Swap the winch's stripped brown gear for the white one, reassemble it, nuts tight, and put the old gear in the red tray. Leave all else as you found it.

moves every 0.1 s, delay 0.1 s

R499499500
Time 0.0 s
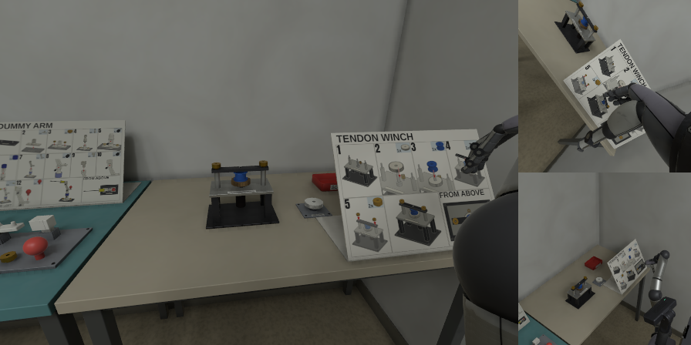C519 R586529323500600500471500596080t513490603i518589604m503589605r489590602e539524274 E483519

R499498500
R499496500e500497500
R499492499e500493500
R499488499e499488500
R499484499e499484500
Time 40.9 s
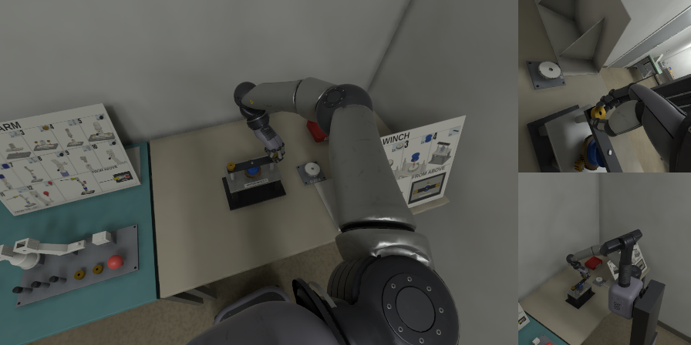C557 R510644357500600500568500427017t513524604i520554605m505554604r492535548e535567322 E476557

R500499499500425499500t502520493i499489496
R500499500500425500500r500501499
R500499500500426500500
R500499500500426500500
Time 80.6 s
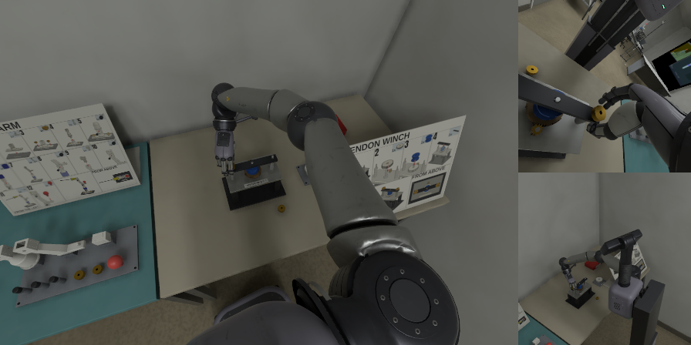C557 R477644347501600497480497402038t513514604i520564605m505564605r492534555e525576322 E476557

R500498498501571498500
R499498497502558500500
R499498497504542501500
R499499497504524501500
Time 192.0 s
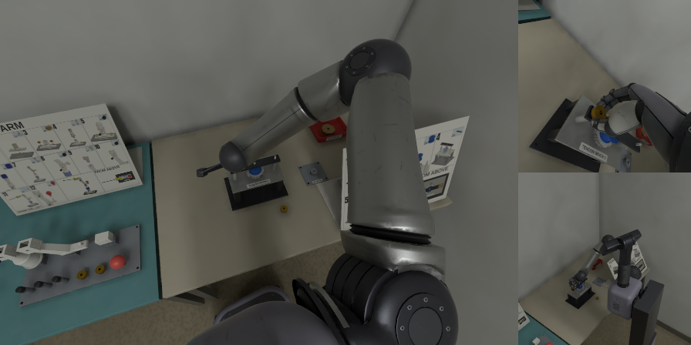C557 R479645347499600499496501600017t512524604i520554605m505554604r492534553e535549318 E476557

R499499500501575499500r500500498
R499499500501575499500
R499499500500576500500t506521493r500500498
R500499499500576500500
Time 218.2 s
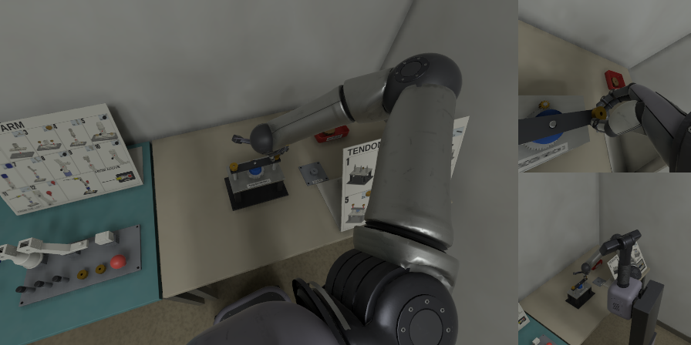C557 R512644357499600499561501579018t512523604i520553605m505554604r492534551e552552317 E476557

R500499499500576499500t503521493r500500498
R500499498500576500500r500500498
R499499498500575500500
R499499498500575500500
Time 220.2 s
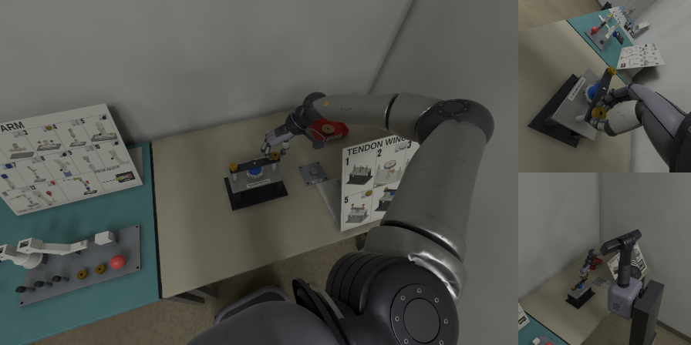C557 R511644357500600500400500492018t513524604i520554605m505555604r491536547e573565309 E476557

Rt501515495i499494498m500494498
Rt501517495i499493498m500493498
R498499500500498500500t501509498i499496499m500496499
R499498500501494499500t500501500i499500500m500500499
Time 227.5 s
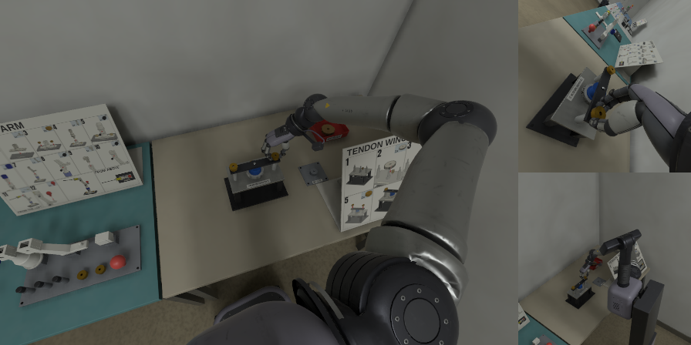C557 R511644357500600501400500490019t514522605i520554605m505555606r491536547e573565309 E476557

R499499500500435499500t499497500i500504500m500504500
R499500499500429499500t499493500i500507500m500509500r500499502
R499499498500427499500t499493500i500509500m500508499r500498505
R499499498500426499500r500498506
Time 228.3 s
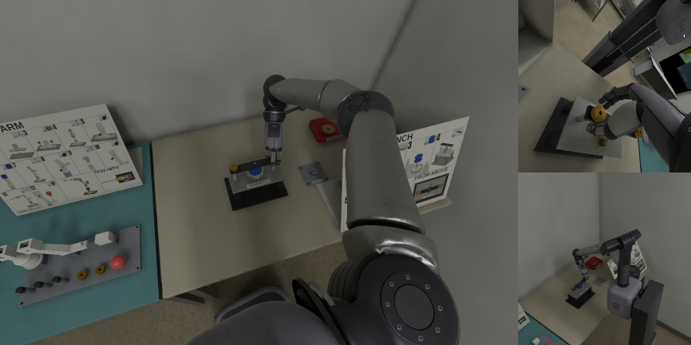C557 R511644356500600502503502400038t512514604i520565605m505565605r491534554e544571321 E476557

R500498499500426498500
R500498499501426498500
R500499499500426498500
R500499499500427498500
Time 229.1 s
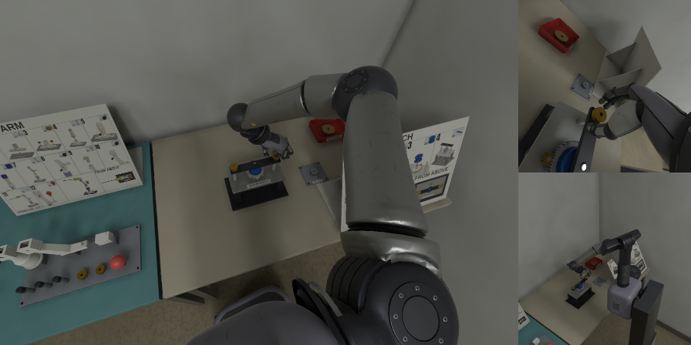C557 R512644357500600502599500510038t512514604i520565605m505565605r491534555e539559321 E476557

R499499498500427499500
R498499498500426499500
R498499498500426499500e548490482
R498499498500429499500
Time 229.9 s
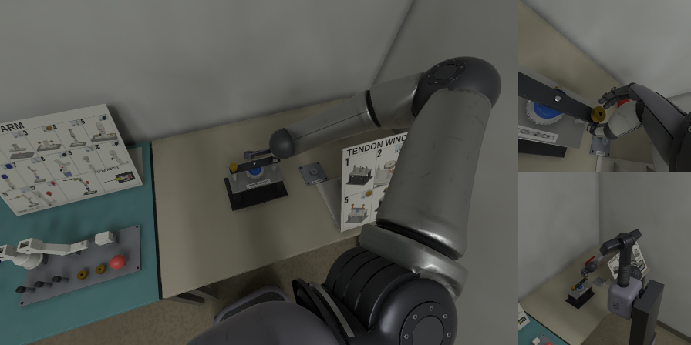C557 R511644357500600500502500600038t512514604i520565605m505565605r491534555e563551312 E476557

hold
hold
hold
R500499499500502500500t500504500i500496500m500496500
R499499499500504500500t500512500i500488500m500488500
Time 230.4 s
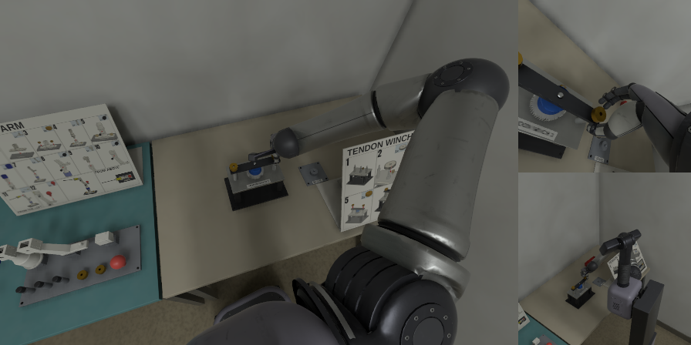C557 R511644357500600500496500600038t512514604i520565605m505565605r491534555e565550311 E476557

R499499499500505500500t500512500i500488500
R499500499500506500500t500502500i500499500m500499500
R499500499500506500500t501508498i499497499m500498499r500500499
R500500500500511500500t502516495i499494498m500494497r500500497e495503503
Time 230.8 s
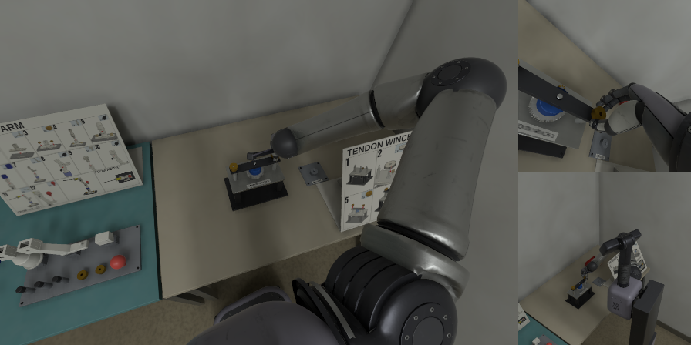C557 R511644357499600500501500600021t512522605i520555606m505556606r491534555e564550311 E476557

R499499500500529500500t502521493i499490497m500490496
R500499501500549500500
R499499500500565499500t502520493i499491497m499491497r500500498
R499499500500572499500r500500498
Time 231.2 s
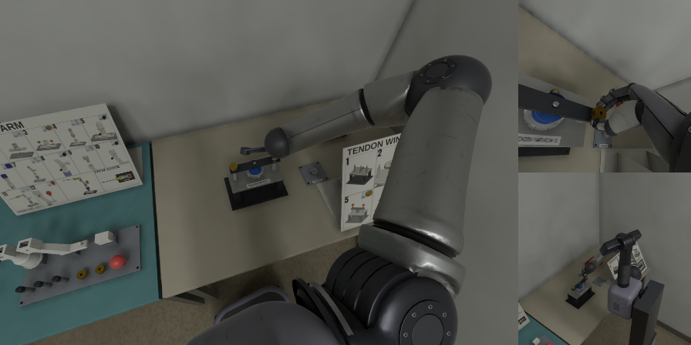C557 R511644357499600500527501596018t512524604i520554605m506555604r491534552e559551314 E476557

R499499500500575499500t503521493r500500498
R500499499500575499500r500500498
R500499499500575499500e467523511
R500499499500575500500i498493498r500501498
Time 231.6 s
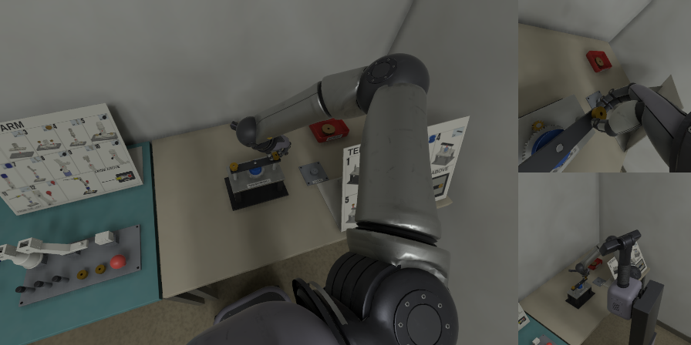C557 R512644357499600500588501548017t511524604i520553604m505555605r491534550e545554319 E476557

R499499499500576500500
R499499499500576500500
R499499499500576500500r500501498
R499499499500575500500
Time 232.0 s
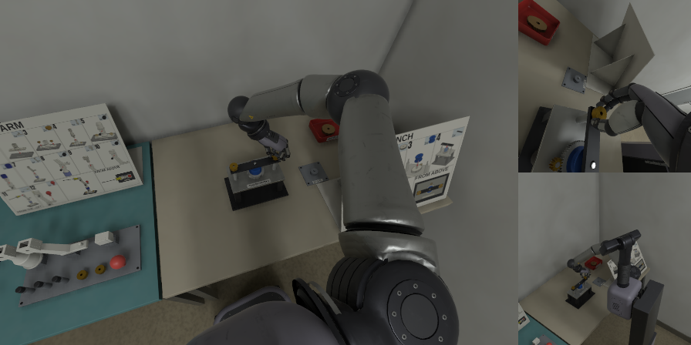C557 R512644357500600500594500467017t512524604i520554605m504555605r491535548e537562321 E476557

R499499499500575500500
R499499499500575500500
R499499499500575500500
R500499499500575500500t503519493i498490497m501490496
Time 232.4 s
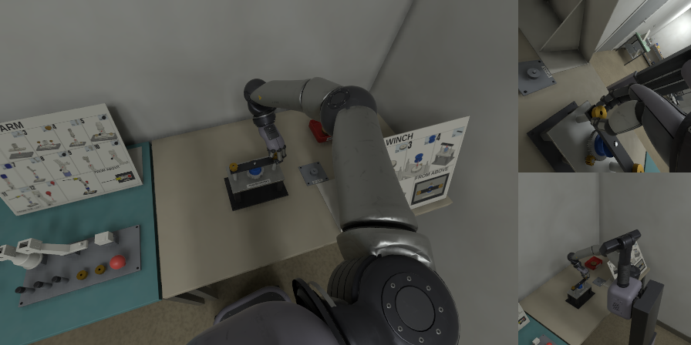C557 R511644357500600501548501412017t512525604i520554605m504555605r491536547e537570322 E476557

R500499499500575500500
R500499499499575500500
R499499499499575501500
R499499499500575501500
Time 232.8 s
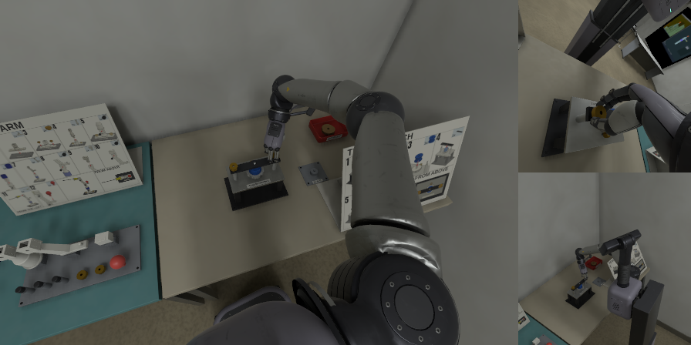C557 R511644357501600501457501410017t513525604i520555605m505555605r491536547e550570320 E476557

R499498499500575501500
R499498499500571501500
R498498499500552501500
hold
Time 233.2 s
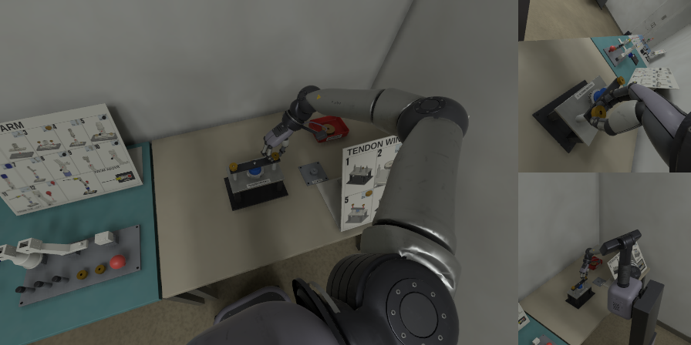C557 R511644357501600500405501470017t514525604i520555605m506555605r491536547e569567312 E476557

R498498499500512501500
hold
hold
hold
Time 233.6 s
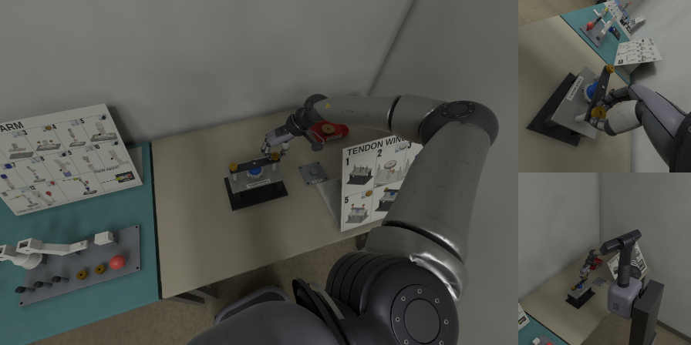C557 R511644356500600500400500496018t514524604i520554605m506555605r491536547e573565308 E476557

hold
R499498499501496500500t500510497i499495499m500495498
R499498499502489499500t500501500i500499500m500499500
R499498500502470499500t500499500i500502500m500502500
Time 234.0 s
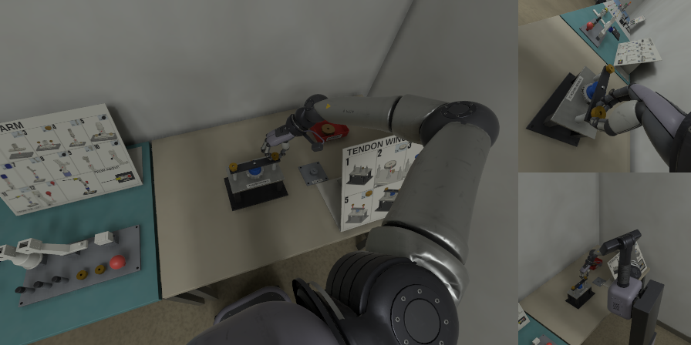C557 R511644356500600500400500494018t513524604i520554605m506555605r491536547e574565308 E476557

R499499500501451498500t500498500i500503500m500503500
R499499500500436499500t500497500i500504500m500504500
R498500499499429499500t499492500i500508500m500508500r500499502
R498499498499427499500t499492500i500508500r500498505
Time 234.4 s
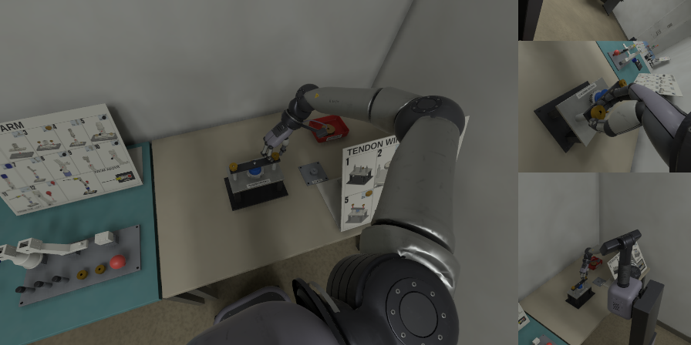C557 R511644357501600502416502445025t514521605i520558605m506559605r491536547e566567314 E476557

R499499498499426499500t499494500i500505500r500498506
R499499498499426499500r500499505
R499499498499426498500r500500504
R499499499500426498500r500500503
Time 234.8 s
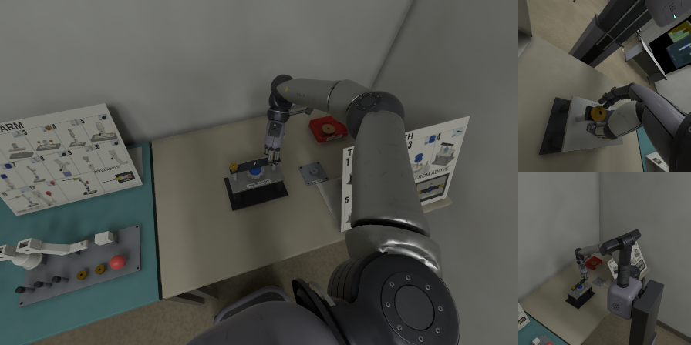C557 R511644357500600502483502402038t513514605i520565605m506565605r491534553e548570321 E476557

R500499499500427498500
R500498499500426498500
R500498499500426498500
R500498499500426498500
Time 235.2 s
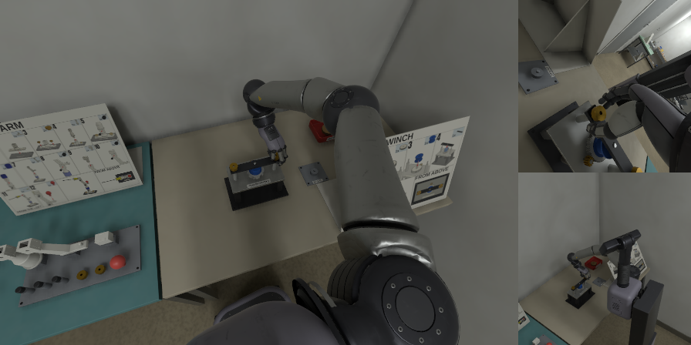C557 R512644356500600502560502420038t513514605i520565605m506565605r491534555e537569322 E476557

R500499499500427498500
R499499499500427498500
R499499499500427499500
R499499498500426499500
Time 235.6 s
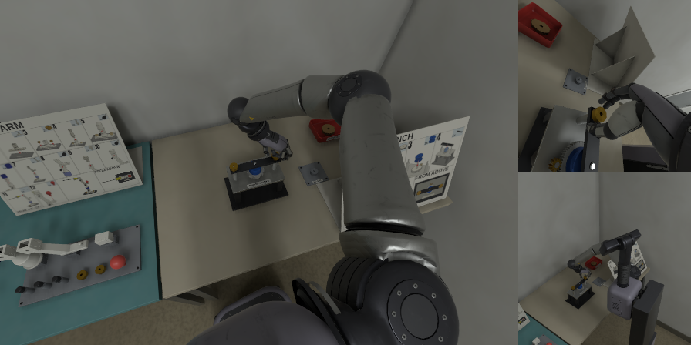C557 R512644357500600502599500490038t513514605i520565605m506565605r491534555e538561321 E476557

R499499498500427499500
R499499498500427499500
R499498498500427499500
R498499498500426499500
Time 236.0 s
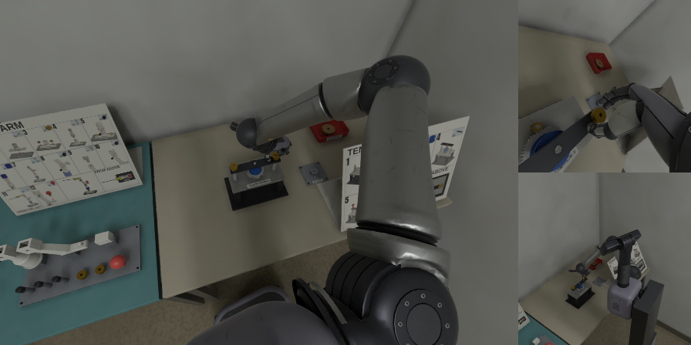C557 R512644357500600501576499565038t513514605i520565605m506565605r491534555e547554318 E476557

R498499497500429499500
R498499497500442499500
R499500498499458500500
R499500499499476500500
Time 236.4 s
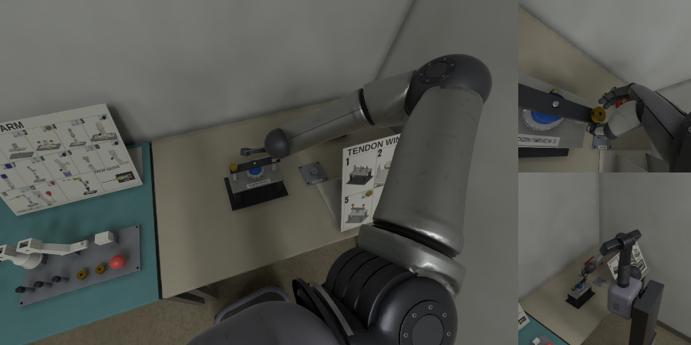C557 R511644357500600501511499599038t513514605i520565605m506565605r491534555e560550313 E476557

hold
hold
hold
hold
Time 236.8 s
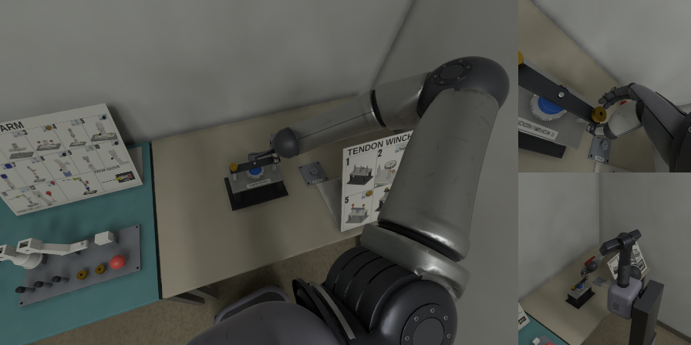C557 R511644356500600500496500600038t513514605i520565605m506565605r491534555e564550311 E476557

R500499500500502500500t500505500i500496500m499496500
R500499500500504500500t500512500i500488500m499488500
R499499499500505500500t500512500i500488500
R499499499500505500500t500503500i500498500m500499500
R499499499500506500500t501509498i499497499m500498499r500500499
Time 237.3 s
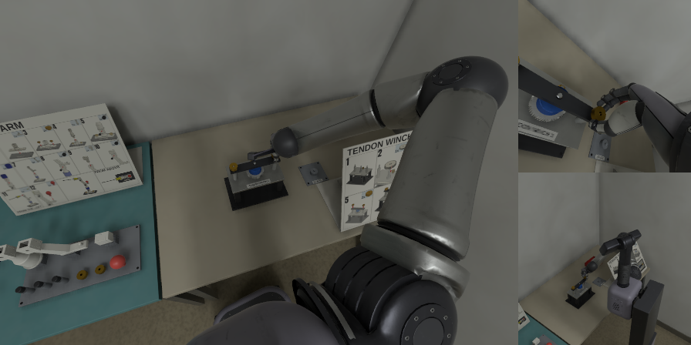C557 R511644357500600500500500600021t513522605i520556606m505556605r491534555e564550311 E476557

R499500499500511500500t502516495i499494498m500494497r500500497
R500500500500529500500t502521493i499491497m500491497e482504510
R499500500500549500500t502519493m500492497
R499499501500565499500t502520493i498490497m500490497r500500498
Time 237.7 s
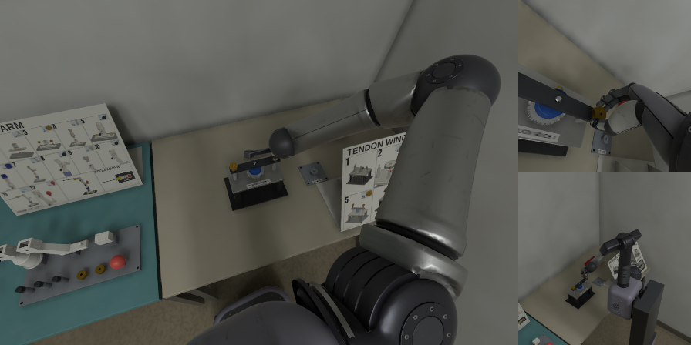C557 R511644357499600499512501599018t513524604i520555605m505555605r491534553e561550312 E476557

R499499500500572499500m500491497r500500498
R499499500500575499500t503521493r500500498
R500499499500575499500r500500498
R499499499500576500500
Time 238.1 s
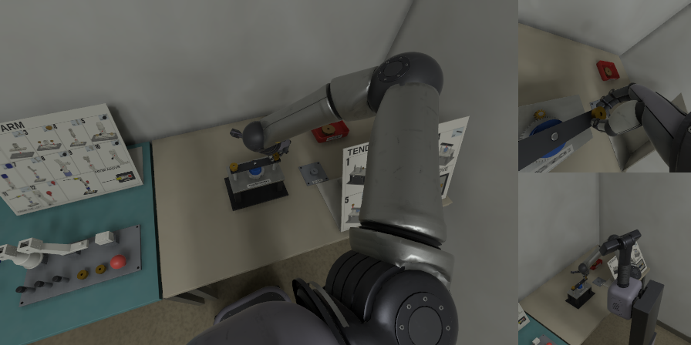C557 R512645357499600500576501565018t511523604i520553605m505554605r491534551e548553318 E476557

R499499499500576500500r500501498
R499499499500576500500
R499499499500575500500
R499499499500575500500r500501498
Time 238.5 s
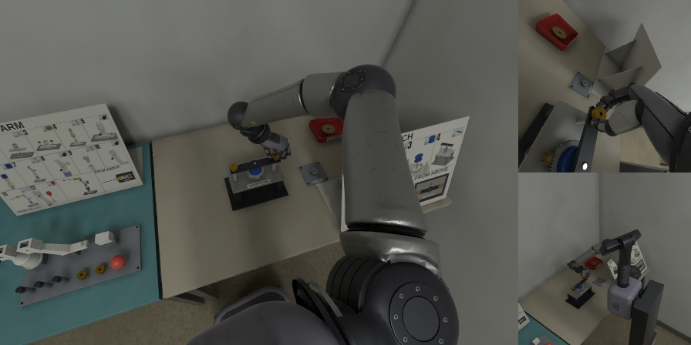C557 R512645357499600500599501487017t511524604i520553605m505555605r491535549e538560321 E476557

R499499499500575500500
R499499499500576500500
R499499499500575500500
R499499499499575500500
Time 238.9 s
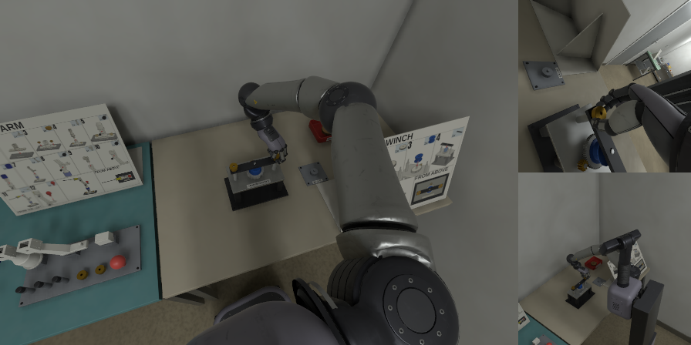C557 R512645357500600501557501418017t512525604i520554605m505555605r491536547e536568322 E476557

R499499499500575500500
R499499499500575500500
R499499499500575500500
R499499499500575501500
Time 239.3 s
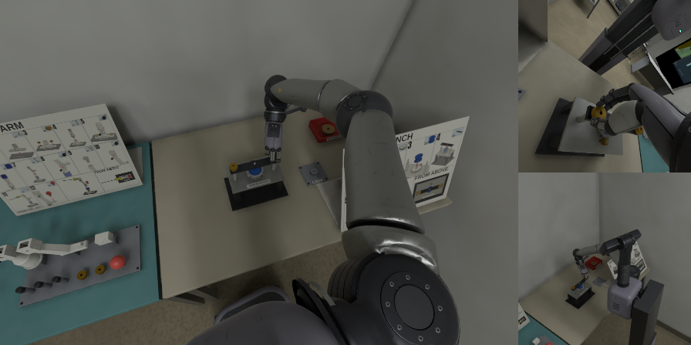C557 R511645356500600501487501401017t513525604i520554605m505555605r491536547e545570321 E476557

R499499499499575501500
R499499499499575501500
R499499499499571501500
R498499499500552501500
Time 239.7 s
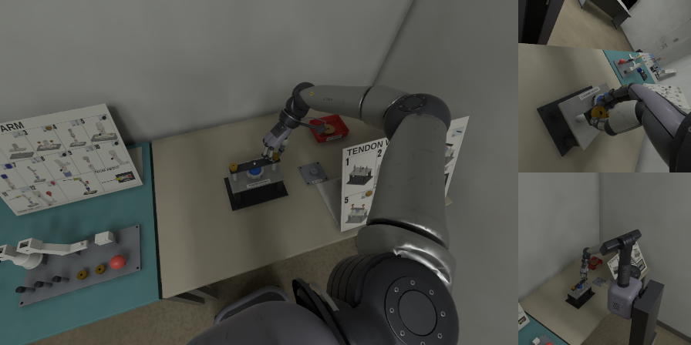C557 R511645357501600500413501451017t513525604i520554605m505555605r491536547e564567315 E476557

R498499499500530501500
R498499500500512501500
hold
hold
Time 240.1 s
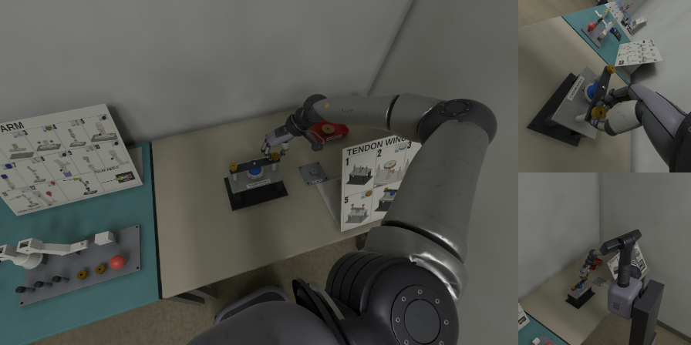C557 R511645357500600500400500495017t512525604i520554605m505555605r491536547e573565309 E476557

hold
R498498500501496500500t502511497i499495498m500495498
R499498500501490500500t499500500i500499500m500499500
R499499500501472499500t500498500i500502500m500502500
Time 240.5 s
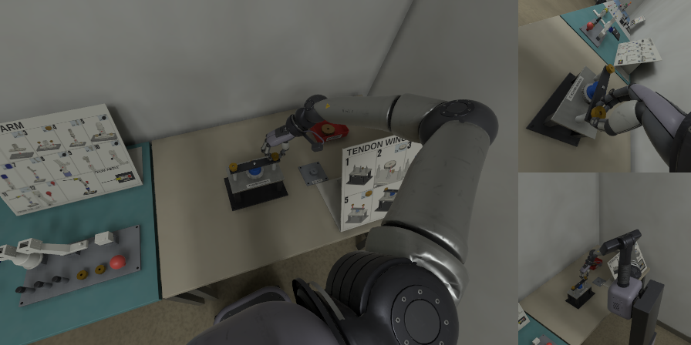C557 R511645357500600500400500494018t513524604i520555605m505555605r491536547e573565309 E476557

R499499499501453499500t500498500i500503500m500503500
R499499499501439499500t500497500i500504500m500504500
R499499499500433499500t500492500i500507500m500508500r500499502
R498499499499431499500t500492500i500507500r500499504
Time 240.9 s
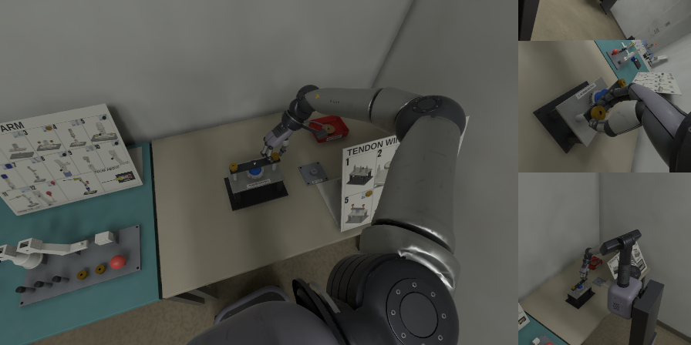C557 R512644357501600501415501447025t513521605i521558605m505558605r491536547e566567314 E476557

R498499499499430499500r500498506
R499499499499430499500t500498500r500499505
R499499498499430499500r500500505
R500499498500431499500r500500503
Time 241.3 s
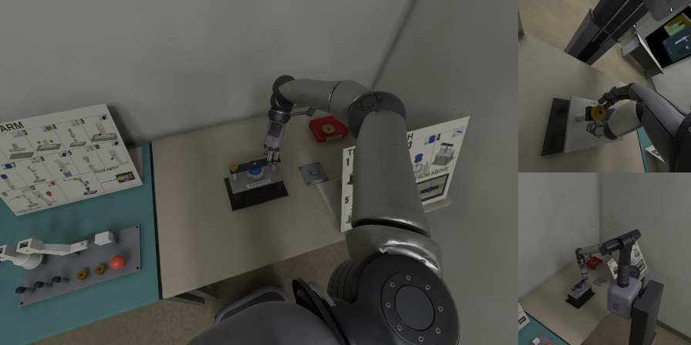C557 R511645357500600501476501403038t513514605i521564605m505565605r491534553e548570320 E476557

R500498499500431498500
R500498499500431498500
R499498499500430498500i499500500
R499499499500430499500
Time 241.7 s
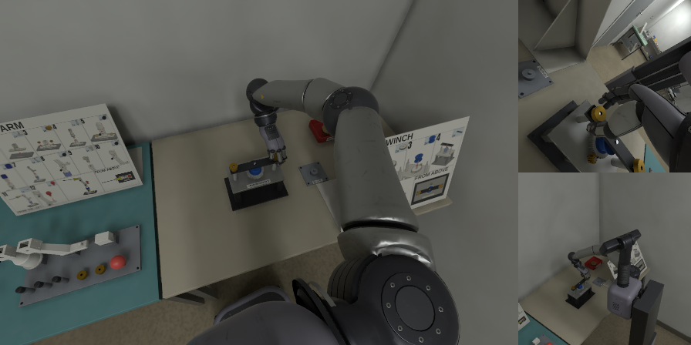C557 R512644356500600501550501413038t513514605i520564605m505565605r491534555e537569322 E476557

R500499499500430499500
R500499499500430499500
R499499499500431499500
R499499499500431499500
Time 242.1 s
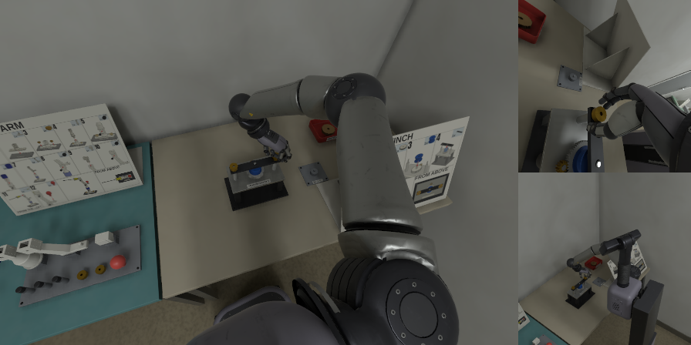C557 R512645357500600501597500474038t513514605i520565605m505565605r491534555e537563321 E476557

R499499498500431499500
R499498498500431499500
R499498498500431499500
R499498498500431499500
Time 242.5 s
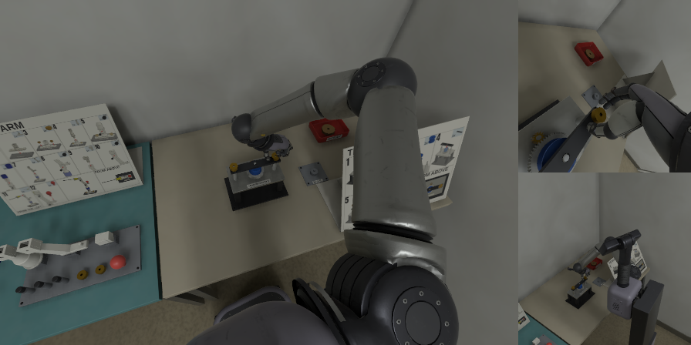C557 R512644357500600501587500549038t513514605i520565605m505565605r491534555e543555319 E476557

R499499498500433499500
R498500498500445500500e540494485
R498500498499460500500
R499500498499477500500
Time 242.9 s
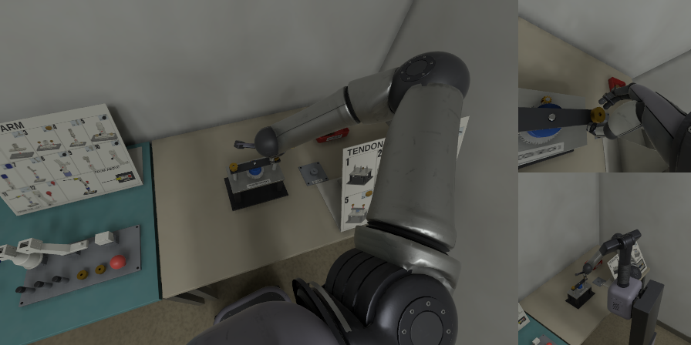C557 R511644357500600501535500594038t513514605i520565605m505565605r491534555e555551315 E476557

hold
R499500499500496500500
hold
hold
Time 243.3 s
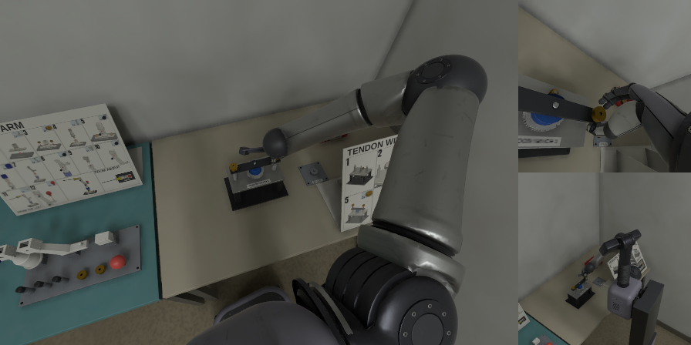C557 R511645356500600500522500598038t513514605i520565605m505565605r491534555e560551313 E476557

hold
R499499500500502500500t500509500i500492500m500492500
R499499499500504500500t500512500i500488500m500488500
R499499499500505500500t500511500i500488500m500488500
R499499499500506500500t500506498i500498499m500498499
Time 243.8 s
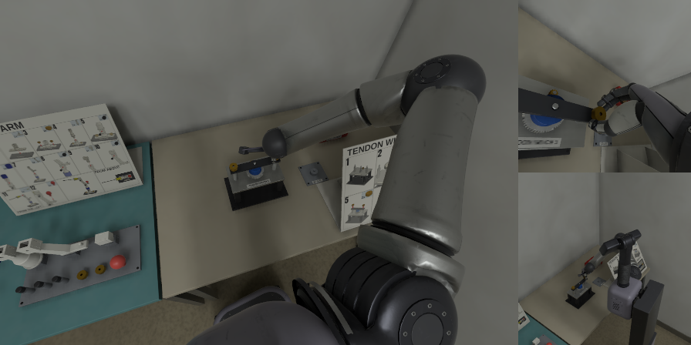C557 R511645357500600500523500597022t513521605i520556605m505556605r491534555e559551313 E476557

R500499500500506500500t501513495i499497498m500497497r500500498
R500500500500510500500t502522492i499493497m500493496
R500499500500527500500t503523491i499491497m500491496r500500497
R500499501500547500500t503523491i499490497m499490496
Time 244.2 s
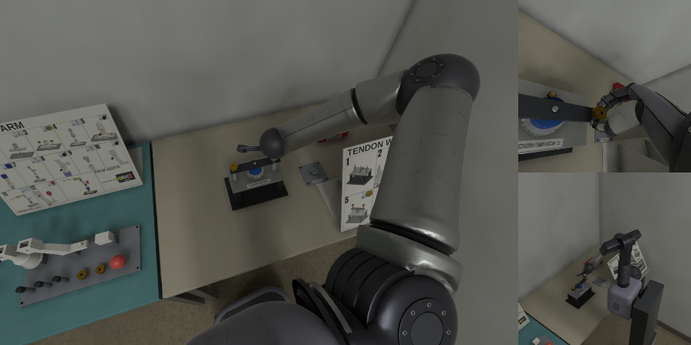C557 R511645356499600499532501595018t512524604i520555604m505555604r492534553e558551314 E476557

R500499501501562500500t503523491i499490497r500500498
R499498501501569499500m499491497r500500498
R499498500500571499500t504524491r500500498
R499498500500572499500r500500498
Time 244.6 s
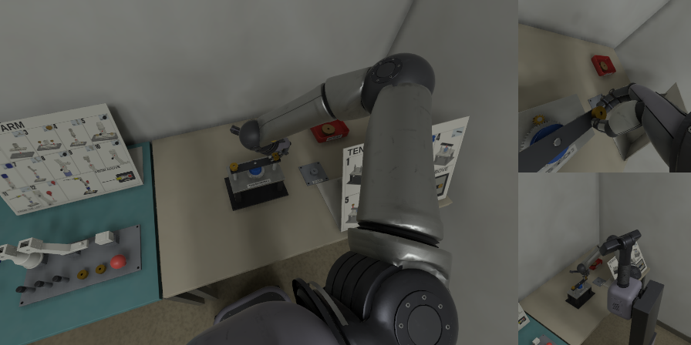C557 R512645357499600500583501556017t511524604i520554604m504554604r492534551e548553318 E476557

R500499500500572500500
R500499499500571500500r500501498
R500499499500571500500
R500499499500571500500
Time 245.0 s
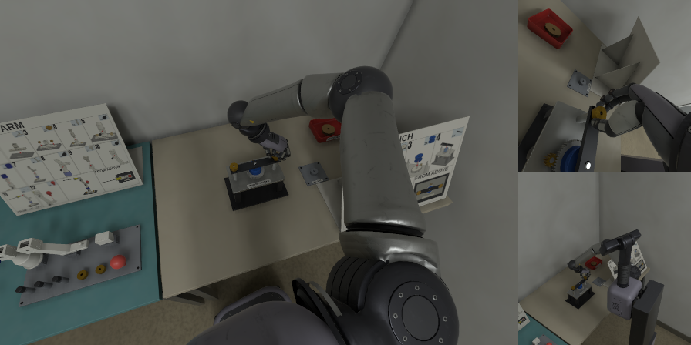C557 R512645357500600501598501481017t511524604i520554604m504554604r491534549e538560321 E476557

R500499499500572500500
R500498499500572500500i498490497r500501499
R500498499499572500500
R500499499499572500500
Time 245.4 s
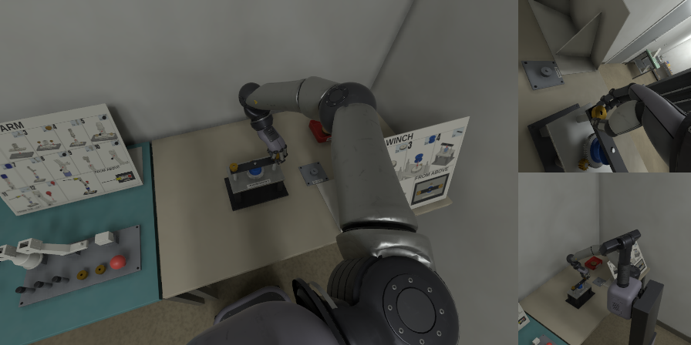C557 R512645356500600501556501417017t512524604i520554605m504554604r491535548e536567322 E476557

R500499499499572500500
R500498499500572500500
R500498499500571500500
R499498499500571500500
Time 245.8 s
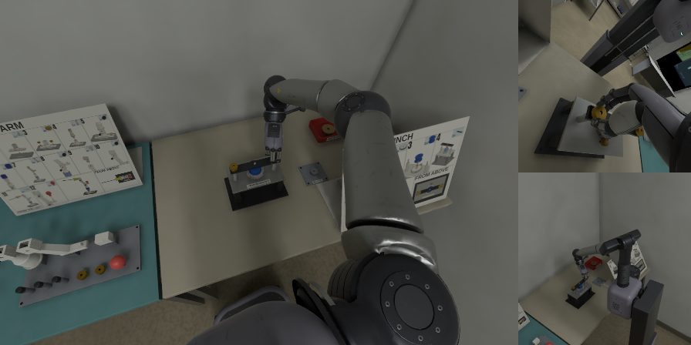C557 R512645357501600500480501402017t511525604i520555605m504554604r491536547e543571321 E476557

R499498499500571501500t507523491i498489496
R499498499500572501500
R498498499500572501500m500489496
R497498501500568501500t507522492i498491497m500487495
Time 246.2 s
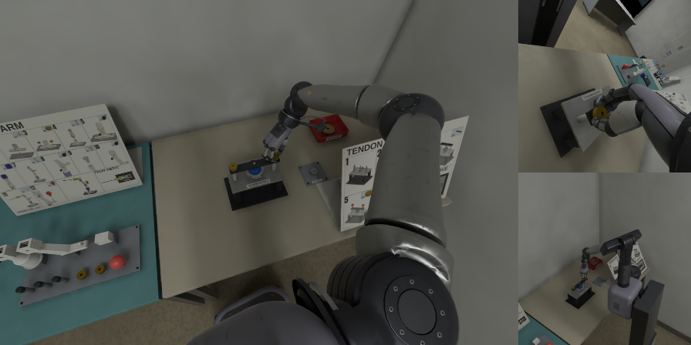C557 R512645357501600500417501445016t511526603i520553604m505557605r491536547e560568317 E476557

R497498501500550502500
R497498501500529502500
hold
Rt513523491m499487494
